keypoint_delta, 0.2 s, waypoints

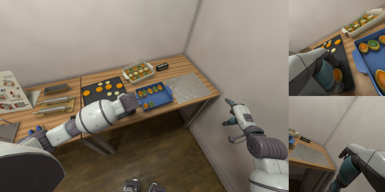R 480 583 317, 9 83 55, 14 -56 82, 86, tips 21 -14 152, 22 130 153, 9 54 93. L -129 688 414, 0 100 0, 62 0 -78, 62, tips 21 -17 153, 33 -99 154, 10 -99 155. Base. Head 9 53. Camera 1519, 0 80 60, 100 0 0

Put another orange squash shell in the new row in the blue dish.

R500500500500503496501498504t500500500i500500500m500500500 L497505502497500504503500497t500500500i500500500m500500500 B500500500
